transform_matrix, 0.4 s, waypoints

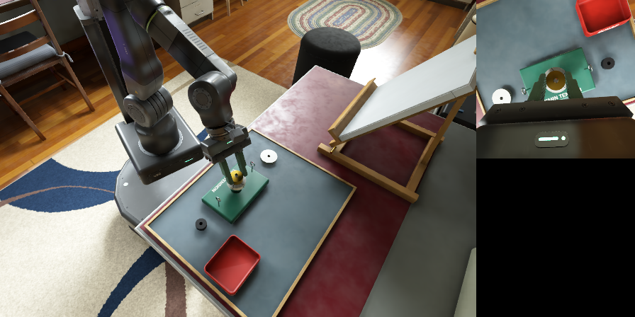R 470 83 97, 45 3 -89, 6 -100 0, 34. Camera 797 -129 670, -51 34 -79, 54 84 1
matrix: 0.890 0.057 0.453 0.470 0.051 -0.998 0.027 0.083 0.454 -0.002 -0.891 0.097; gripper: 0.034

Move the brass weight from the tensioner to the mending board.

matrix: 0.888 0.075 0.454 0.474 0.066 -0.997 0.036 0.092 0.455 -0.002 -0.890 0.130; gripper: 0.027
